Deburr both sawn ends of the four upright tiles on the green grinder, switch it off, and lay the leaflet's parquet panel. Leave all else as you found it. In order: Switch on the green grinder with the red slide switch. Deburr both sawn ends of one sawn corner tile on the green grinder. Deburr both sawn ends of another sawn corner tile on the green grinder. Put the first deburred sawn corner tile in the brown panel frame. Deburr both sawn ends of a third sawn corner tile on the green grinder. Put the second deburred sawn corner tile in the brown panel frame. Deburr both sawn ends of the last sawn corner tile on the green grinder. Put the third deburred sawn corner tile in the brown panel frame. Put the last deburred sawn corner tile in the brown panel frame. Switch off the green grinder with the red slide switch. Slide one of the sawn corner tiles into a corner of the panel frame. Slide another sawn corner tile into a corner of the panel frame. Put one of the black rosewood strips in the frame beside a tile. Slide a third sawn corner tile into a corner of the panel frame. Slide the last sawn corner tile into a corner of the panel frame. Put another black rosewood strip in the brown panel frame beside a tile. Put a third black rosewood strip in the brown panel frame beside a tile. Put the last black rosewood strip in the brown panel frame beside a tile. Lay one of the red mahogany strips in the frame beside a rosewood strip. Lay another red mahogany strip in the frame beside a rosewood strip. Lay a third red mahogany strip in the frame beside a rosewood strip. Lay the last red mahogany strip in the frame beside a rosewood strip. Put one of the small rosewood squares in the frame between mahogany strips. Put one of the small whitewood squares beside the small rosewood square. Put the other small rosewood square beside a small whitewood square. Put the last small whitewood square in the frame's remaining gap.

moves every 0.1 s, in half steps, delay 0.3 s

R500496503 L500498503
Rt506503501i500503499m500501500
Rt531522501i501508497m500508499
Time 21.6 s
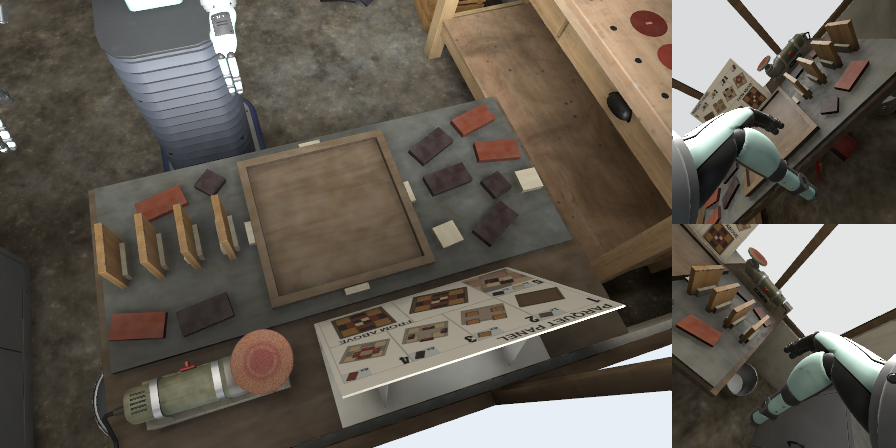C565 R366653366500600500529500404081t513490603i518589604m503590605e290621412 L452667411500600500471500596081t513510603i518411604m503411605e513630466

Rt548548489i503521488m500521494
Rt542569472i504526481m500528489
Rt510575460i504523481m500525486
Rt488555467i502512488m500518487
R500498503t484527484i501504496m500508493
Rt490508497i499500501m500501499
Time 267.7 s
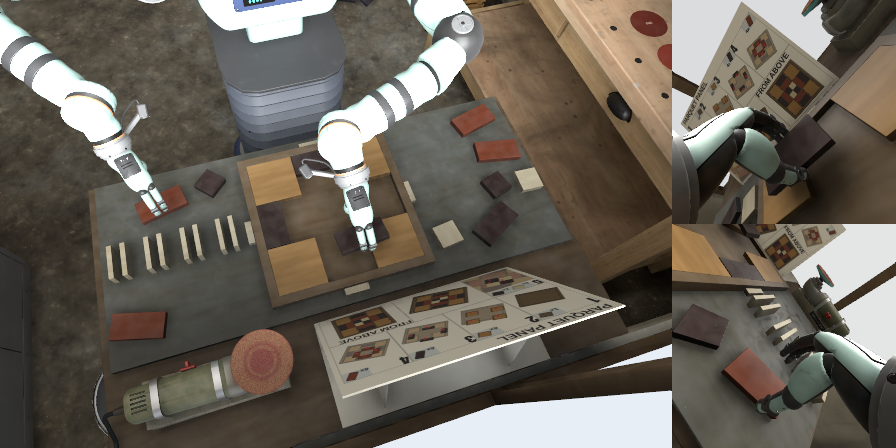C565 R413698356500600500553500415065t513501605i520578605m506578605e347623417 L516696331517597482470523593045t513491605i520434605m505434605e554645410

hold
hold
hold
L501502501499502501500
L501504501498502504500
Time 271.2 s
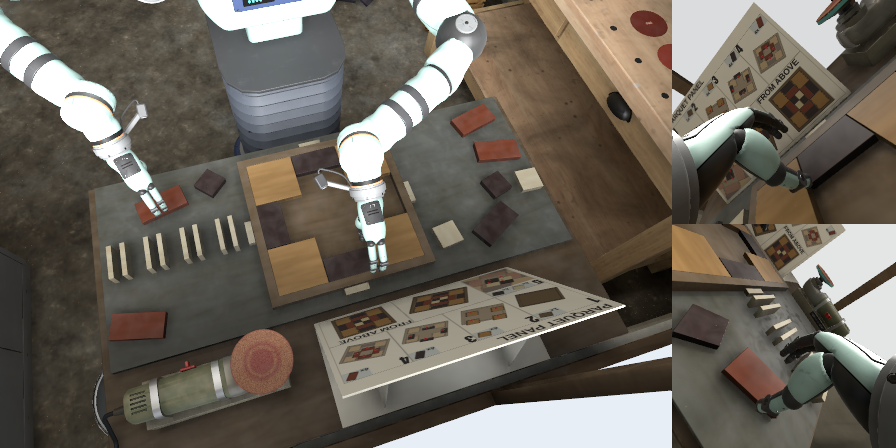C565 R413698356500600500553500415065t513501605i520578605m506578605e347623417 L525696327505597476468524591064t513499604i520422605m505423605e565645415

L621498539512474505500e547486541
L621496539512474505500
L621498539512474505500
L620498538511474506500
L607500533510478505500
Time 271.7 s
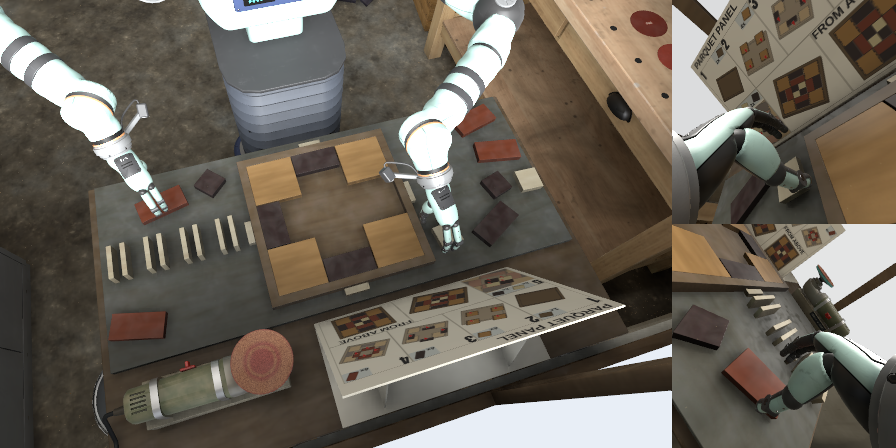C565 R413698356500600500553500415065t513501605i520578605m506578605e347623417 L558696338504599488446513583064t513499604i520422605m505423605e581641427

L589502528510482505500
L557504519507488502500
L529504512503492500500
L510502505
L501500504
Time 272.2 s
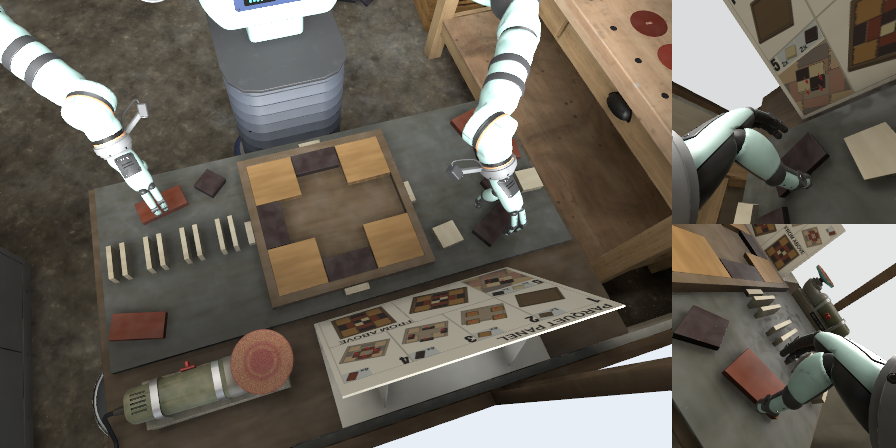C565 R413698356500600500553500415065t513501605i520578605m506578605e347623417 L590697348500600499428500570064t513499604i520422605m505423605e590640437

hold
hold
hold
L500514503
L498530504500502500500t500496500i500503500m500503500
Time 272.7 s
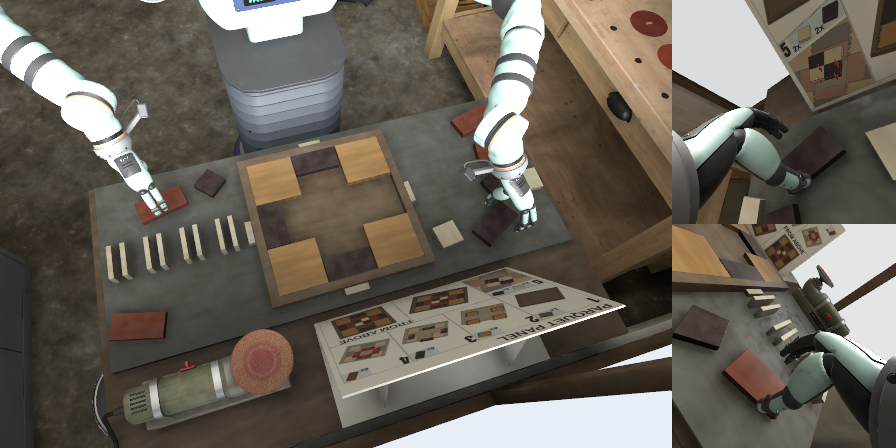C565 R413698356500600500553500415065t513501605i520578605m506578605e347623417 L592698349500600500427500568064t513499604i520422605m505423605e590640438

L498538504t500494500i500505500m500505500e495514494
L498538504t500494500i500505500m500505500
L500524503t500494500i500505500m500505500
L500512503t500495500i500505500m500505500
Lt500495500i500505500m500505500
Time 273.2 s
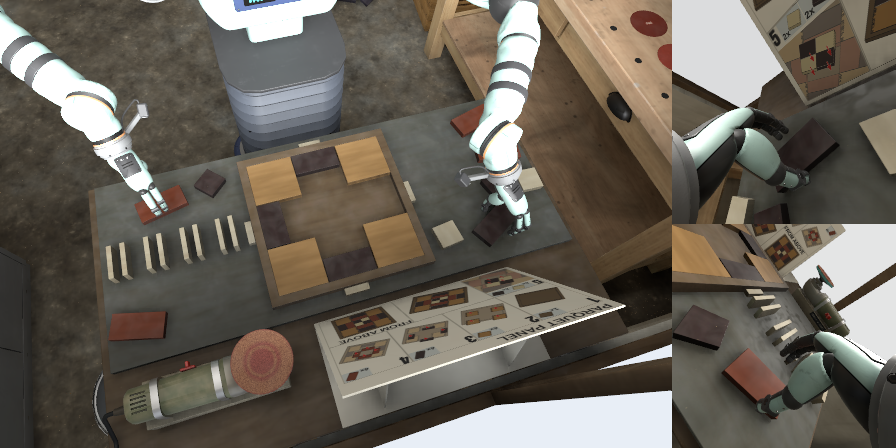C565 R413698356500600500553500415065t513501605i520578605m506578605e347623417 L592705349500600500427500569056t513495604i520426605m505426605e589642437

Lt500495500i500505500m500505500
Lt500498500i500501500m500501500
Lt500493500i500502500m500502500
Lt500489499i500504500m500504499
Lt500488499
Lt501488499i500506500m500506499
L500496503
L500486503
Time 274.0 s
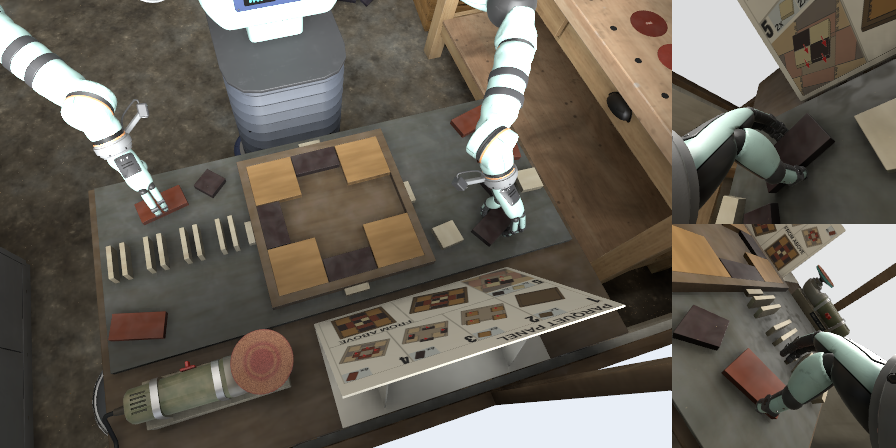C565 R413698356500600500553500415065t513501605i520578605m506578605e347623417 L592708349500600500427500569045t513489604i520431606m505431605e589644437

L500474503i499506499
L497454503500502500500
L490438504501508499500
L464448511503526497500
L437470516507546496500
L425486518509564495500
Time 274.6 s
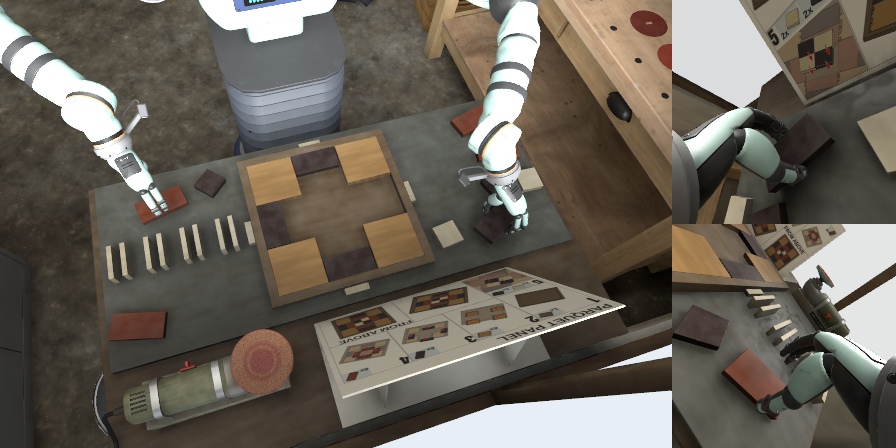C565 R413698356500600500553500415065t513501605i520578605m506578605e347623417 L591701349500600500428500570045t513489605i520432605m506431605e590640438

L420496518510576493500
L418500520512582492500
L418500520513584494500
L418500520513584494500e493498490
L418500520512582495500
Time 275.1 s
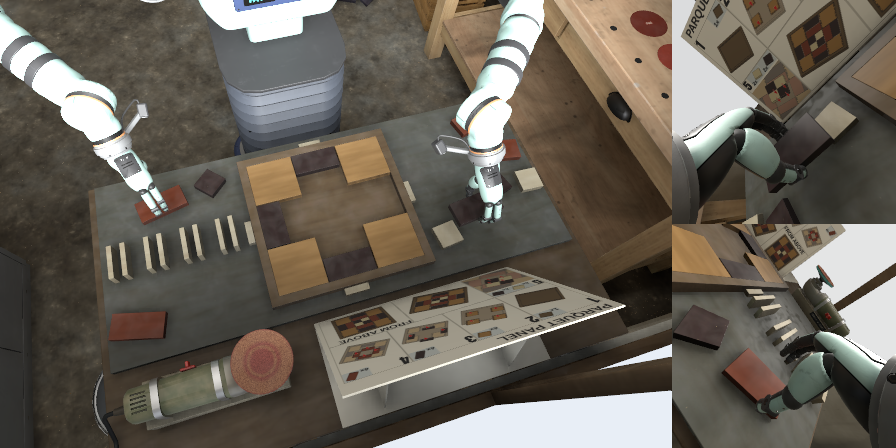C565 R413698356500600500553500415065t513501605i520578605m506578605e347623417 L575695352506600505467497594045t513489605i520432605m506431605e592638441

L417500521512582495500
L417500521513584494500
L417500521513584494500
L418498520512582495500
L428500519509574495500
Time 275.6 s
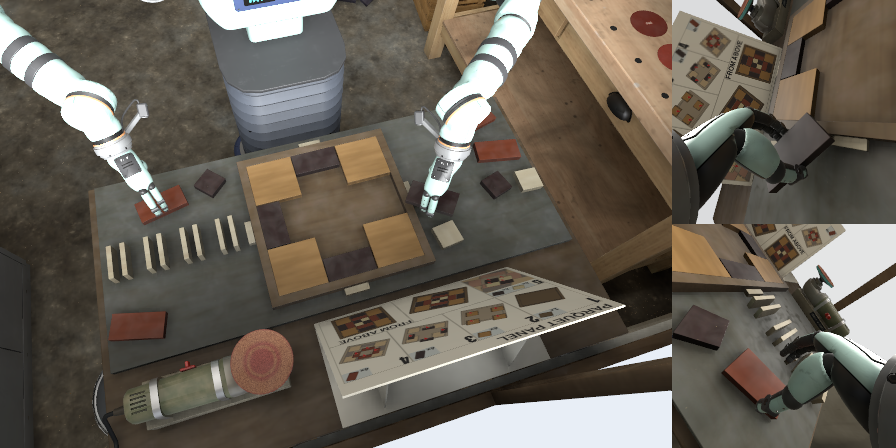C565 R413698356500600500553500415065t513501605i520578605m506578605e347624417 L551696358520598506549485586045t513489605i520432605m506431605e590639437

L440504516509562495500
L461506511506538497500
L481504506503518500500
L494502505
hold
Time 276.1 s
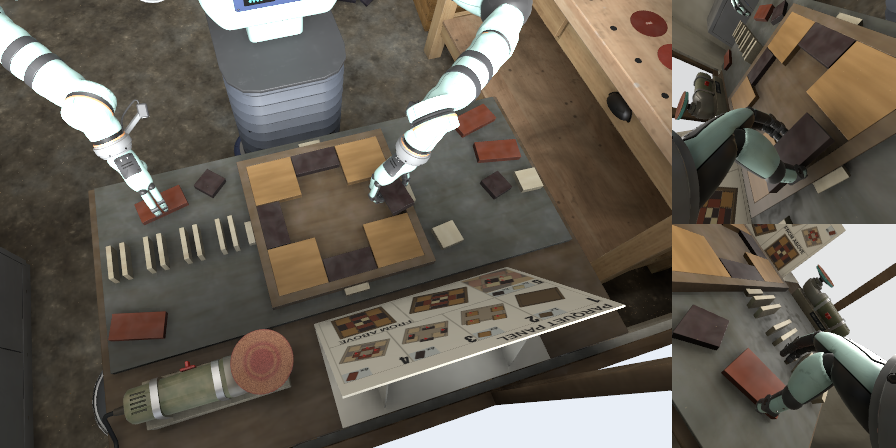C565 R413698356500600500553500415065t513501605i520578605m506578605e347623417 L534697362528596499589475539045t513489605i520432605m506431605e583641429

L503500503500500500500
hold
hold
hold
R503514503500502500500 L501500501
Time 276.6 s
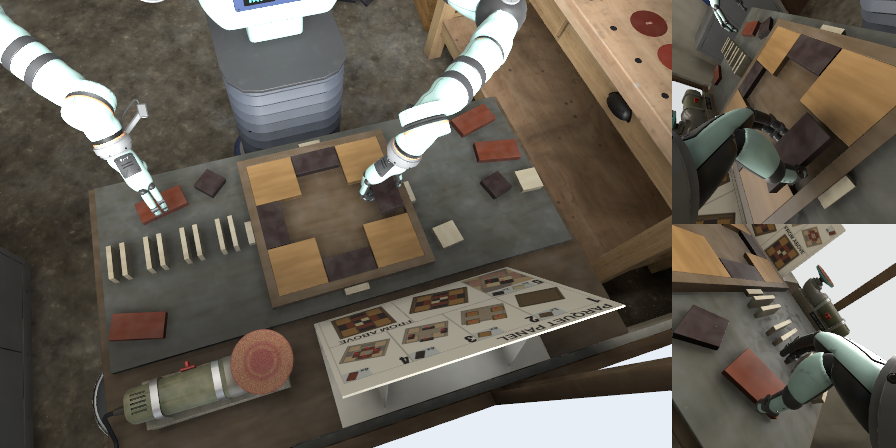C565 R413698356500600500553500415065t513501605i520578605m506578605e347623417 L531698362528596498592474531045t513489605i520432605m506431605e582643428

R503530503500504500500t500502500i500496500m500497500 L503504503501500501500
R500538503500506500500t500504500i500494500m500495500 L503506503
R500538503t500504500i500494500m500495500 L501506504
R500524503t500504500i500494500m500495500 L501506504
R500510503t500504500i500494500m500495500 L501508504
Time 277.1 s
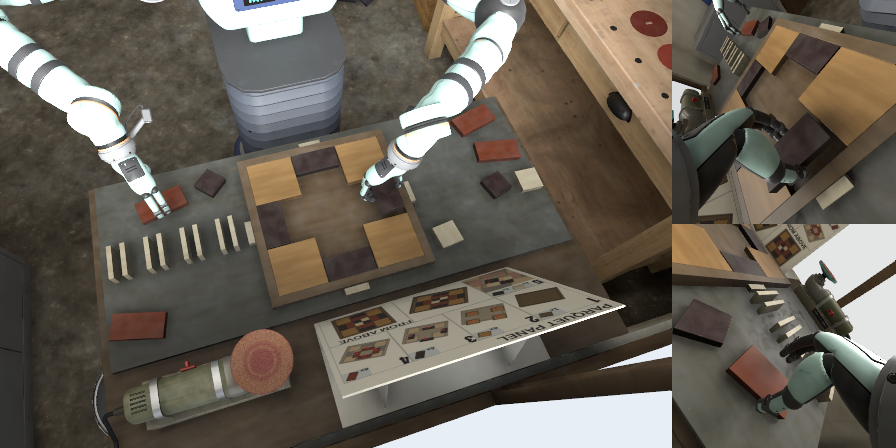C565 R413702356500600500551500414062t513502605i520575605m506576605e346627416 L531699362527596499592474531045t513489605i520432605m506431605e581643428

Rt500504500i500495500m500495500 L500510506501500501500
Rt500504500i500495500m500495500 L500510506504500502500
Rt500501500i500499500m500495500 L501512501510500502500
Rt500499500m500495500 L503512497515500505500t500491499i500504500m500504499
Rt500502500i500499500m500499500 L501506499512500505500t500497500i500501500m500502500
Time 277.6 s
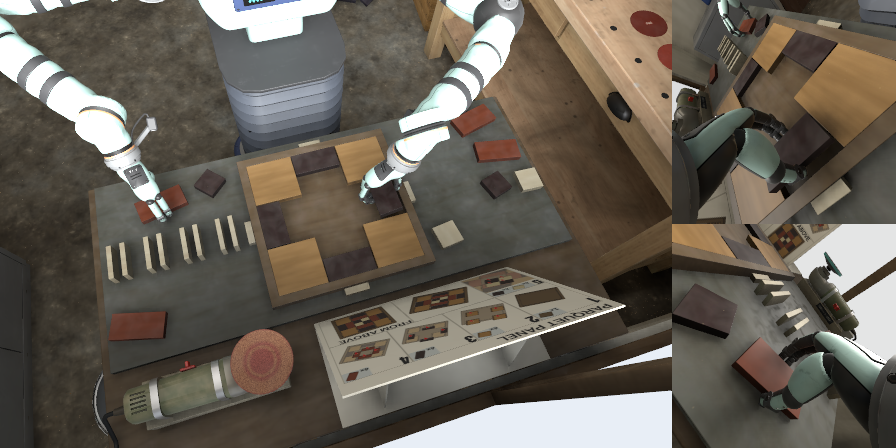C565 R413708356500600500550500413048t513507605i520567605m506568605e346633415 L531703363527596501592474530045t513489605i520432605m506431605e581645428

Rt500508500i499497500m500499499 L501500501t500501500i500499500m500499500
Rt501513500i499495500m500497499 L505498503501500499500t500501500i500498500m500498500
R501492504t501512499i499495499m500496498 L508496503t500501500i500498500m500497500
R503474503t501511499i500493499m500494499 L511496506t500502500i500497500m500497500
R507454502t500511499 L514494506t500506500i500495500m500494500
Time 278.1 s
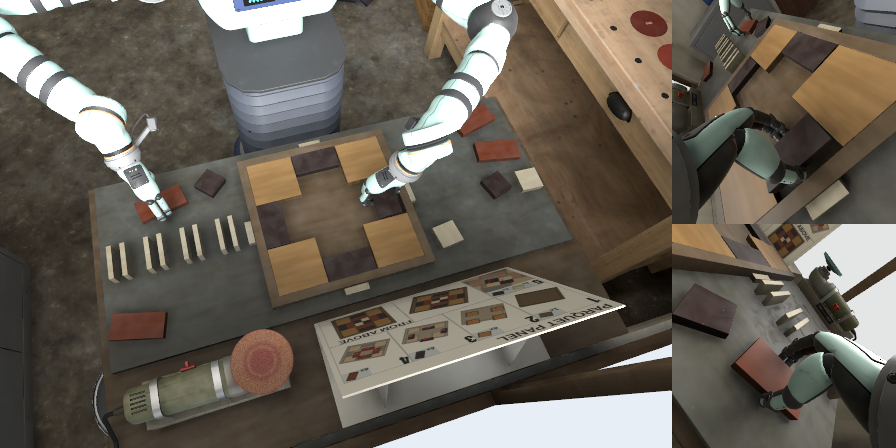C565 R413708356500600500550500413046t513508605i520566605m506566605e346633415 L532705362524597509592474528048t513491605i520430605m505430605e579647426

R535442501500490503500 L517494507t500508500i500493500m500492500
R568442495500478506500 L518496508m500494500
R600464491500460508500 L514496506m500498500
R620486490501444513500
R627496489499434514500 Lm500502500
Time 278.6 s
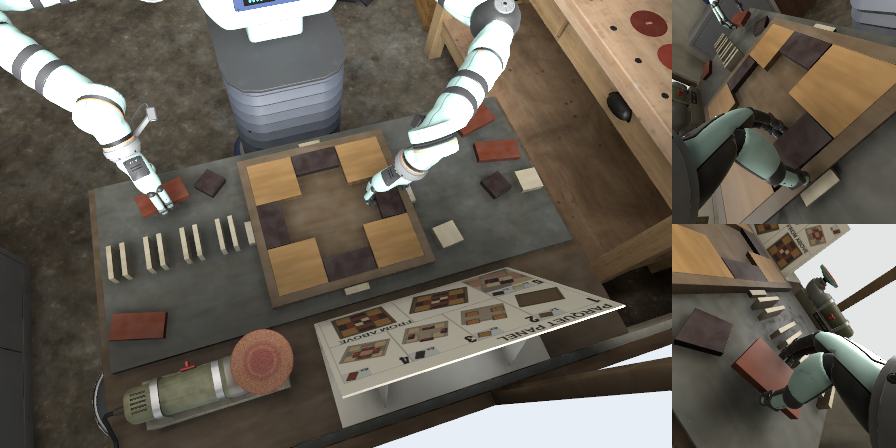C565 R418698356498600500554501416045t513508605i520566605m506566605e347629415 L535704363525597509592474528062t513497605i520423605m506422605e580646427

R631498490499432514500 L499498501
R631498493499432514500 L493496501
R628498493498434515500 L490490501i500501500
R627498491498434515500 L501466504
R625498493499434514500 L522444513499494501500
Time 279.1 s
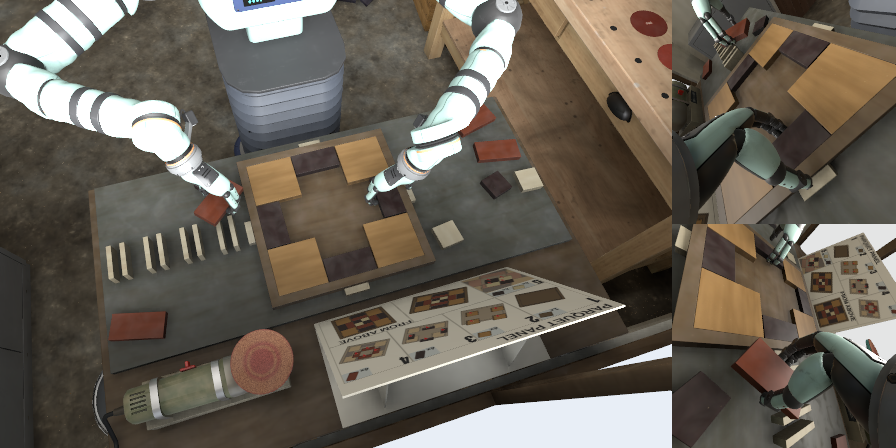C565 R451696353487599496590511458045t512508605i520566605m506566605e364650392 L535704363525596509592474528065t513499605i520422605m506422605e581646428

R611500495499442511500 L561456532496474504500
R591502497498452510500 L598482549491454505500
R557504500498470507500 L616494557490436507500e574478613
R525504501499488501500 L617496559488426508500e561472617
R503502500499496499500 L613498557487422509500e547470616
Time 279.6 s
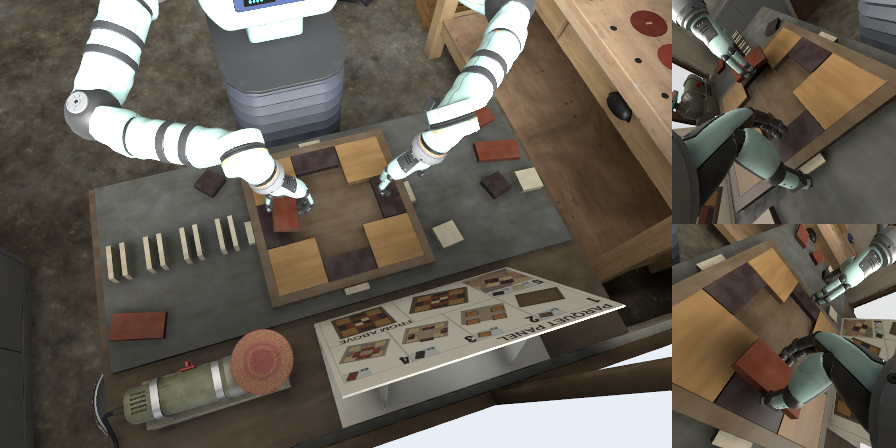C565 R483697350478597486596524516045t512508605i520566605m506566605e399655374 L544696367522597509588476541064t513499605i520422605m506423605e586641433

R494500500 L612498556487422509500
L612498556488422508500
L610496554487424506500
R499498501 L602500551487430506500
L585502544490442507500
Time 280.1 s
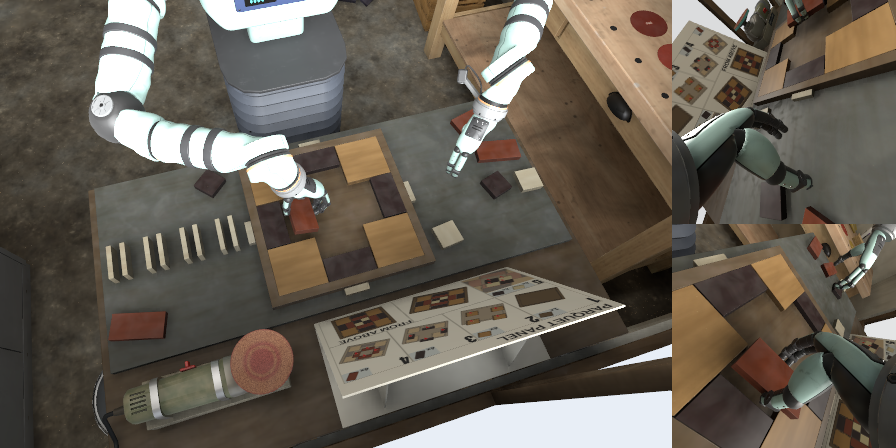C565 R489698349478596483593526526045t512508605i520566605m506566605e409655373 L576696383507599507540490591064t513499605i520422605m506423605e602633466

Rt502511499 L555504529494462503500
L525504513497480500500
L507502505
L500500503
hold
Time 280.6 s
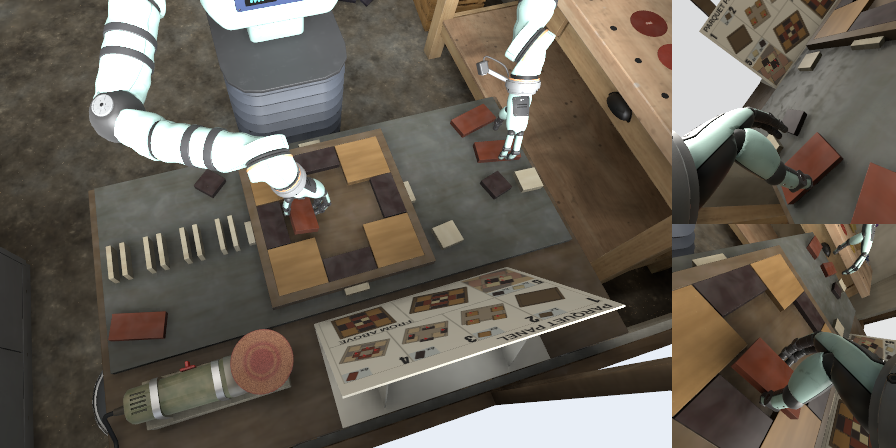C565 R489698349478596482593526526045t513508605i520566605m506566605e409656373 L598697394500600500488500599064t513499605i520422605m506423605e603626485

hold
hold
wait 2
R494498500 L494496500
L493496498
Rt499512499 L494496500
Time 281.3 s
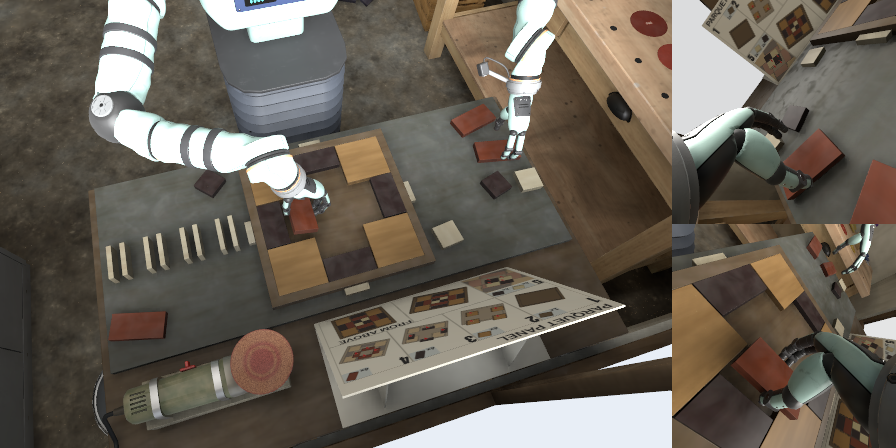C565 R489698349478596482593526526045t514508605i520566605m506566605e409656373 L598698394500600500488500599064t513499605i520422605m506423605e603626485

R497496503
hold
hold
R497500503499500499500 L503508506
R497502503496498498500 L505522509t500499500i500502500m500502500
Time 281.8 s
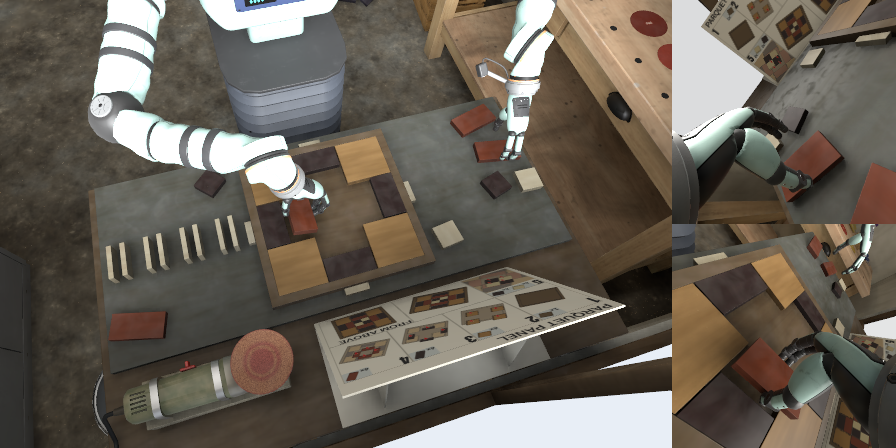C565 R488698349478596483593526526045t512508605i520566605m506566605e409656373 L598698393500600500488500599064t513499605i520422605m506423605e603626485

R499502501496498498500 L504534507t500496500i500506500m500505500
R499504501496498498500 L503540506m500505500
R497506503 L500530503t500496500i500506500m500505500
R497508503499500499500t502511499m499495499 L499514501t500496500i500505500m500505500
R496508504 L497504503t500496500i500505500m500505500
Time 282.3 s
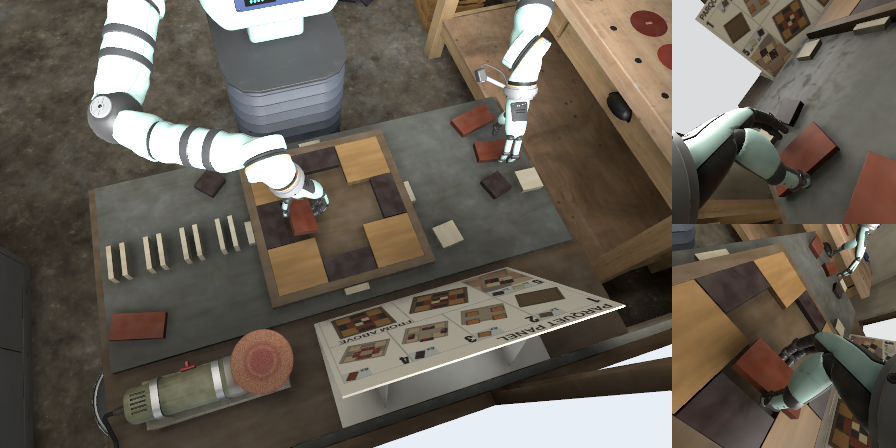C565 R489699349479596480593526526045t512508604i520566605m506566605e408656373 L599704395500600500488500599059t513497605i520426605m506426605e603628485

R497510505501500499500 L497498503t500496500i500505500m500505500
R497510503507500502500 Lt500496500i500505500m500505500
R499512499515500505500t500510499i499495499 Lt500501500i500501500m500505500
R500510497515500505500t501504500i500498500m500498500 Lt500497500i500501500m500501500
R499504499t501500500i500501500m500501500 Lt500491500i500502500m500502499
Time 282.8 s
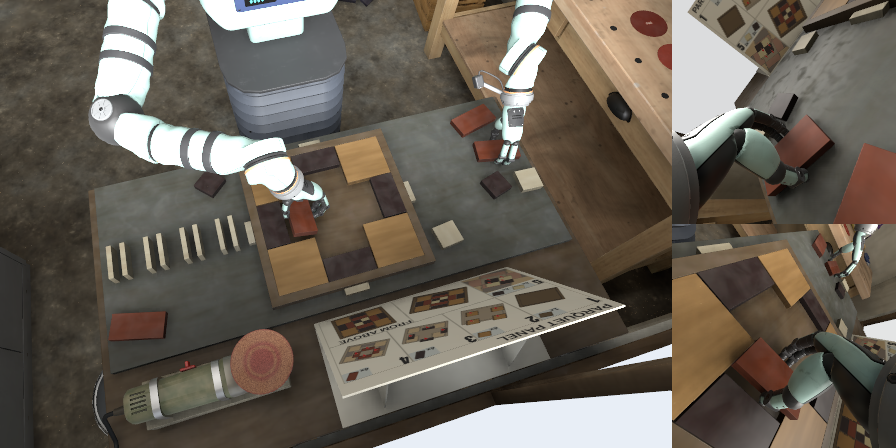C565 R488703350480596480593525526045t513508604i520566605m505566605e407659374 L599708395500600500488500599047t513493605i520433605m506433605e603630484

R494498500503500500500t501499500i500501500 Lt500486499i499505500m500503499
R492494500t500498500i500502500m500502500 Lt500488499
R489492499t500498500i500502500m500502500 L496486501t500489499i499507499m500506499
R486492499t500496500i500505500m500505500 L496470501i500507499
R482494498t500493500i500509500m500510500 L485448495500504500500
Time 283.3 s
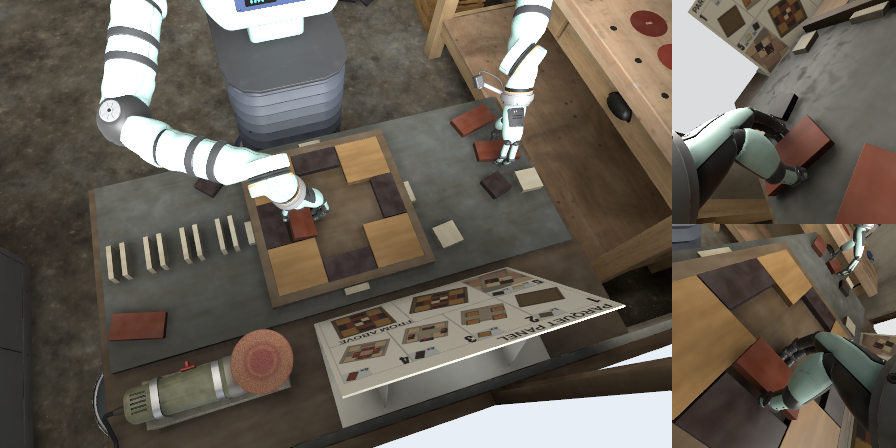C565 R488705349477597489592525529049t513506604i520568605m505567605e410659374 L599708395500600500488500599045t513491605i520433606m506433605e603630484

R479496495t500496500i500508500 L465430485501508499500
R482496495 L432446472504522496500
R487496498 L402476459505538493500
R492498500 L387494451506550492500e500530425
Rm500498500e503504503 L382498450508556491500e494530412
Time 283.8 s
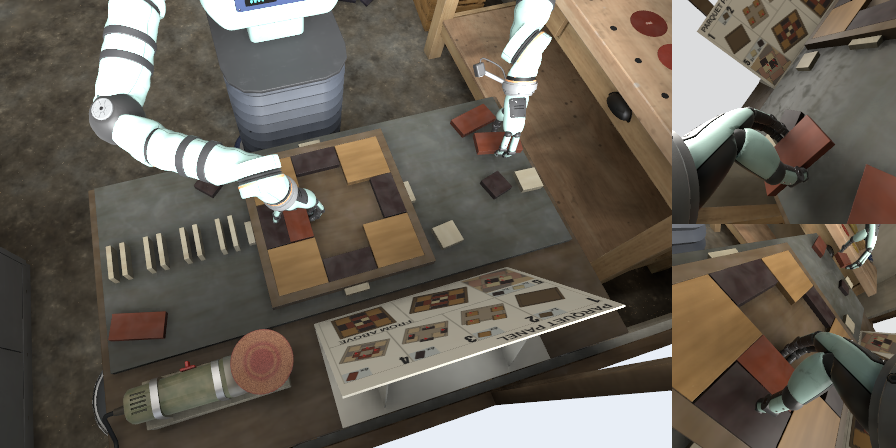C565 R484704348477597489592525529065t513501604i520578605m505578606e407658374 L591696391502600501496499600045t513492605i520434605m506434605e603627483

R503498503 L382498450506558489500
R510498505i500497501 L382498452506558489500
R508480503 L384496451506558489500
R500464503i500499500 L382498452508558491500t502488499
R469458480499508499500 L384498454508558491500
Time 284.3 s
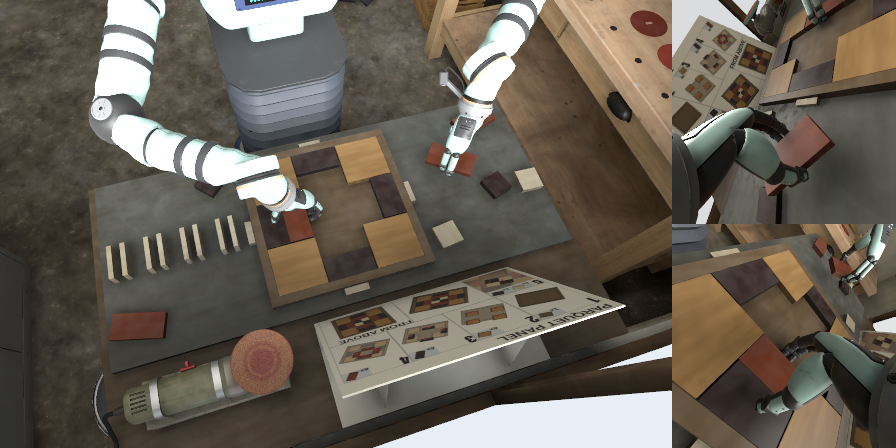C565 R485704348477597489592525529064t513501604i520578605m505578605e408658374 L561696377513599504546490588045t513492605i520434605m506434605e600635459

R433464452497520497500i500501500 L384496454506558489500
R410478435497540494500i500501500 L388498455505556490500
R401490428496562490500 L396500459506552492500
R399496426495574488500 L422502470505538493500
R401496428493576490500 L454502485502524496500
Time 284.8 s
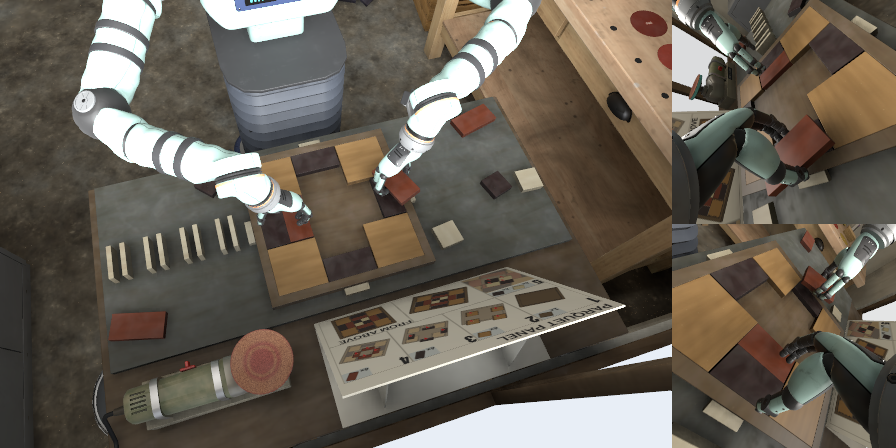C565 R473696339478597491596523512064t513501604i520578606m505577605e398654375 L530696364524597501584478550045t514492605i520434605m506434605e584641431

R403496428493578490500 L482502495
R403496428493578490500 L497502500497502500500
R403498428493578490500
R402498427492578488500
R401496425491580490500
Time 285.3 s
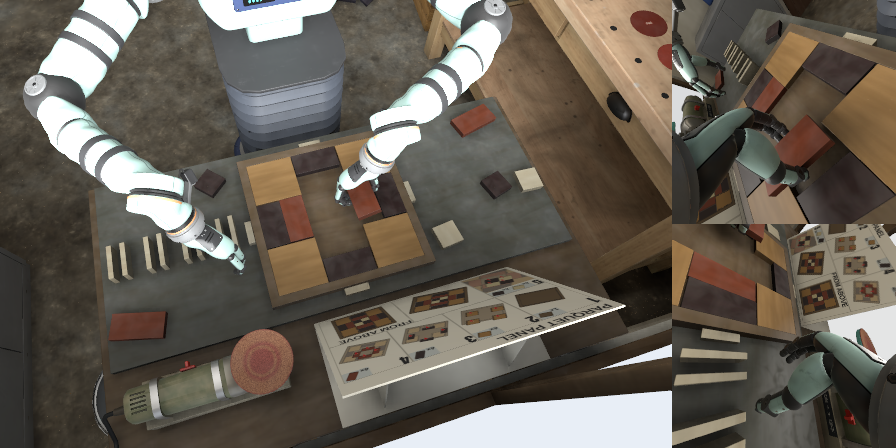C565 R449696320485599500586513450064t513501604i520578606m505577605e383652380 L518697359528596499591474531045t514492605i520434605m506434605e574643421

R402498429492580491500
R411500437495572491500
R427502445495560491500
R452504465495540497500 Lt500488499
R477504483496522498500
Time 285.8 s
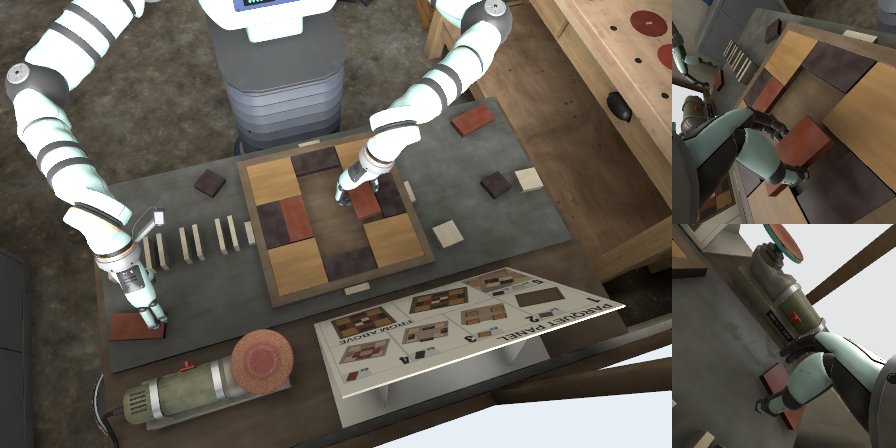C565 R420696298498600502524503403064t513501604i520578606m505577605e376650383 L518698359528596498591474531045t514492605i520434605m506434605e574643421

R493502495
R500500503499502501500
hold
R503496503
hold
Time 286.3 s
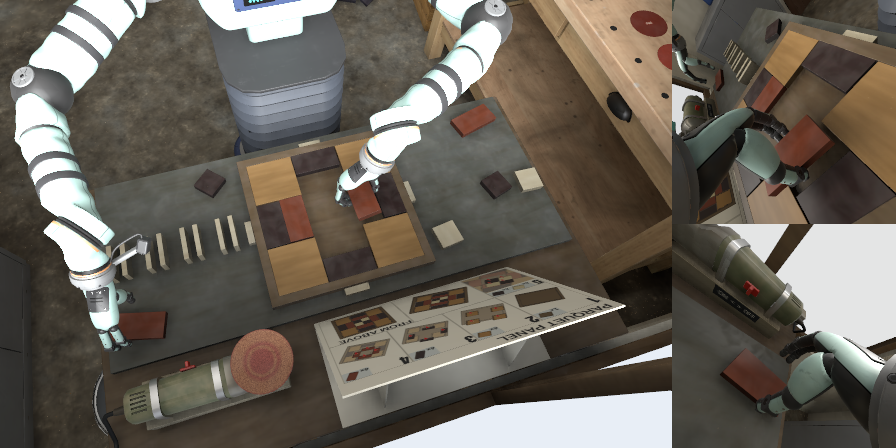C565 R412698292501600500503500400064t513501604i520578606m505577605e377651382 L518698359528596498591474531045t514492605i520434605m506434605e574643421

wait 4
R505494506 L504498504
hold
hold
hold
R501512501500498500500 L503500503501500501500
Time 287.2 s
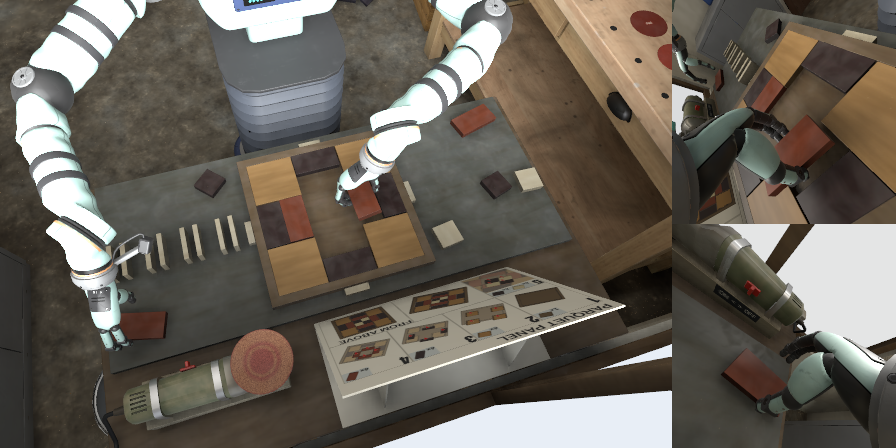C565 R413698293500600500504500400064t513501604i520578606m505577605e377651382 L519698359528596498591474531045t514492605i520434605m506434605e574643421

R503530503t500503500i500498500m500497500 L504504504
R503538503500498500500t500506500i500496500m500495500 L504506504
R503538503i500496500 L503506503501500501500
R503524503t499505500i500496500m500495500 L503508503
R501510501t499505500i500496500m500495500 L501508504
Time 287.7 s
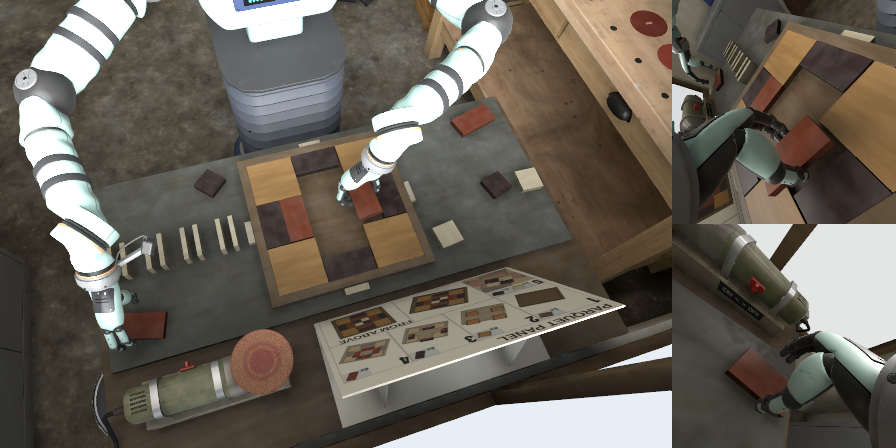C565 R413702293500600500505500400062t513502604i520576605m505576605e378654382 L519699359527596499591475531045t513492605i520434605m506434605e574644422

Rt500505500i500496500m500495500 L500510506
R501496504t500505500i500495500m500495500 L500512506504500502500t500491499i500504499m499504499
Rt500499500i500495500m500499500 L501512501511500503500t500497500i500501500m500501500
Rt500499500i500495500 L503510497515500505500t500501500i500499500m500499500
Rt500504500i500499500m500498499 L501506499511500503500t500501500i500499500m500499500
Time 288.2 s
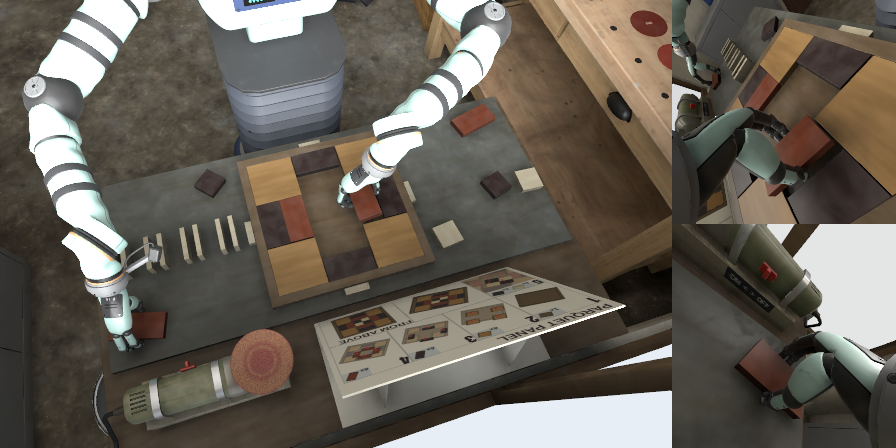C565 R414708292500600500505500400048t513509604i520570605m505569606e379656382 L519702359526596500592475531045t513492605i520434605m506434605e574646422

Rt501510500i499499500m500496499 L503502500504500502500t500502500i500498500m500498500
Rt501515499i499497500m500494499 L505496503t500502500i500498500m500498500
R501490504t501513499 L508494506t500505500i500492500m500492500
R500470503i500495499 L512494508t500506500i500490500m500490500
R505448506i500494499m500493499 L517492507t500504500i500493500
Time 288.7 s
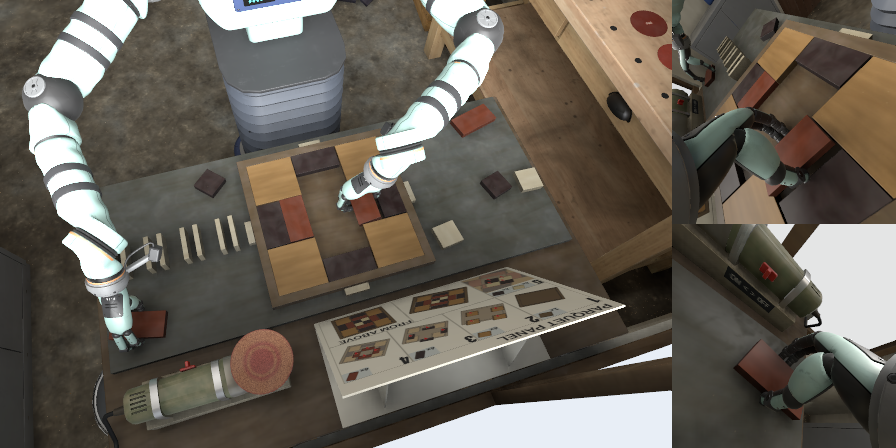C565 R414708292500600500505500400046t513509605i520568606m505568605e379656382 L520705359524597508592475529049t513494605i520432605m506432605e571648420

R531440529500498500500t500511499 L519494507
R558444553501498501500 L519496510t499500500
R578464570505496503500 L512496508
R592486582507494505500 L507496505m500501500
R599498586510492505500 Li499502500
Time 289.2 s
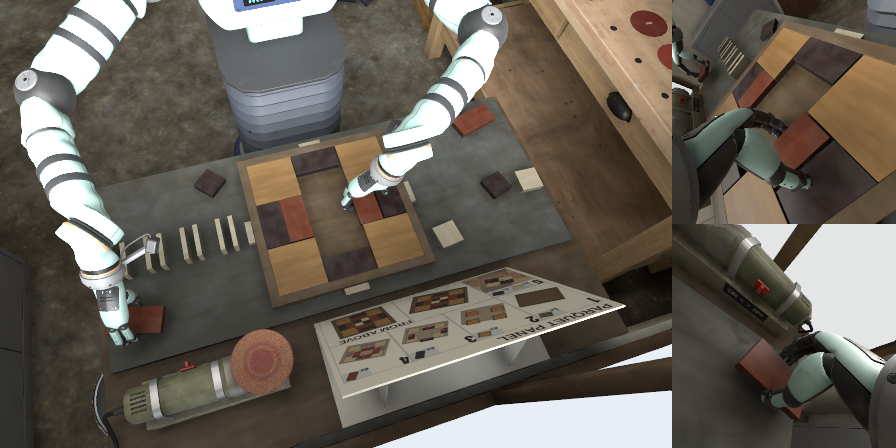C565 R418698296500600500506500400045t513510605i520568605m505568605e376651383 L523704360524597508592475529065t513499605i520423605m506422605e575647422

R600498588510492505500 L499496501
R600496588510492505500e535498479 L494496500m500503500
R600498588510492505500 L493488501i500503501
R599498586510492505500 L505464512500498500500i500501500e507474502
R599498586510492505500 L525444526500494500500
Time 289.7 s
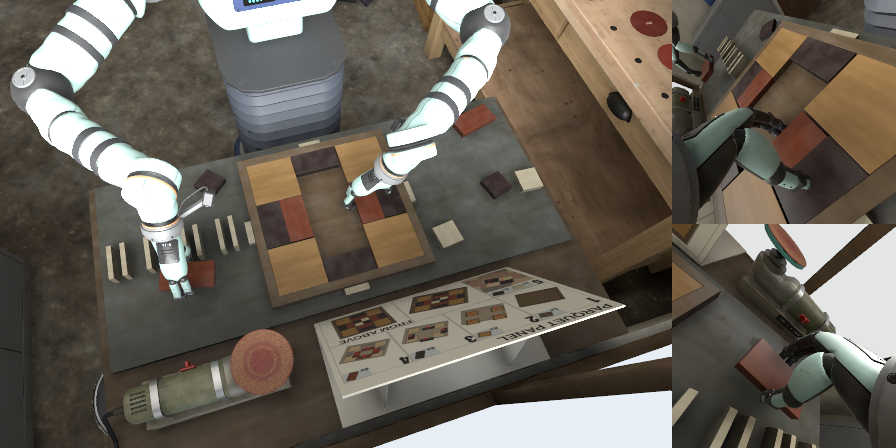C565 R442695318496600506511506401045t513510605i520568605m505568606e380650381 L524704360524597508592475529065t513499605i520422605m506421605e574647422

R598498589510490505500 L557458551496474501500i500499500m500499500
R598498589510490505500 L585486574493452504500
R600496588510492505500 L600496585490432504500
R599498586508492506500 L601498586488420505500
R596498586508492506500 L599498586488416505500
